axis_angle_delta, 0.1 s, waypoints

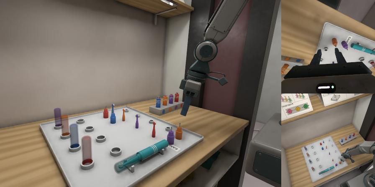R 398 135 109, 19 9 -98, -43 90 -1, 45. Base. Camera 102 627 284, 73 -65 -21, -66 -75 3

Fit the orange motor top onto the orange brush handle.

position: -1.7 2.4 -1.2; rotation: 0.21 0.12 0.97 1.3
base: 0.1 0.0 0.0
